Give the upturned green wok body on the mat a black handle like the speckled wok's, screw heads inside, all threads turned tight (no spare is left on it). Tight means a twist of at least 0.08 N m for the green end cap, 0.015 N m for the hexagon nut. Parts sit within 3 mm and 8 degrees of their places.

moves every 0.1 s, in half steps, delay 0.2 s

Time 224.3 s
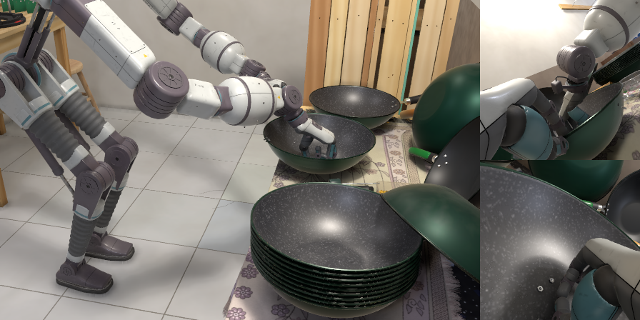C528 R569699625501600500598499480000t524546633i528566635m509555583e453614563 L543674668537574444459567562000t523445651i530428653m506427654e437616788

Rt500492500i498510500m500500504
Rt500494500m500500507
Rt500497500i499506500m500500507
Rm500500505
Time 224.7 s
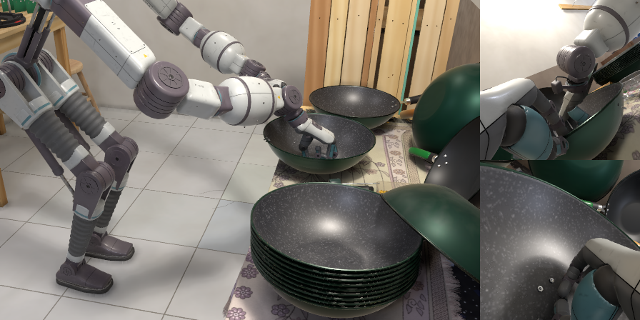C528 R569699625501600500598499480006t524539633i527575635m509554587e453614563 L543674668537574444459567562000t523445651i530428653m506427654e437616788

Rm500500503
hold
hold
R500498498502502500500m500500501
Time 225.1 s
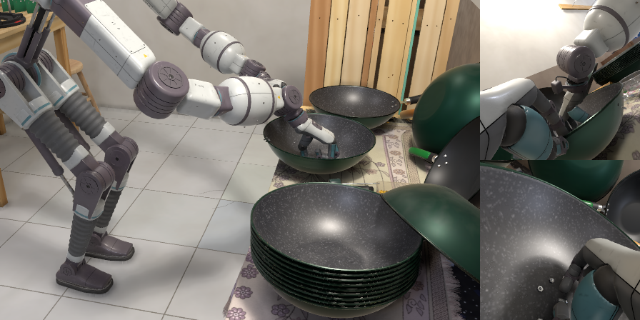C528 R569699625501600500598499480007t524538633i526577635m509554592e453614563 L543674668537574444459567562000t523445651i530428653m506427654e437616788

R500494498508502498500
R499492496516506499500 Lt504483493
R496496493528510496500
R496500489534512495500
R496502489536512495500
